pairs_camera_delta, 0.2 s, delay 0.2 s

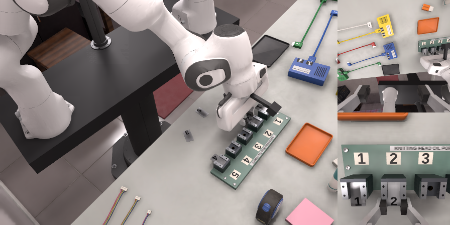R 222 13 926, 30 72 62, -66 63 -41, 21. L 417 -303 758, 11 63 77, -75 56 -35, 80. Camera 1578, -11 -63 -77

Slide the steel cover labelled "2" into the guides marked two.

R: grip=+16 | L: position x=+0 y=+0 z=+0
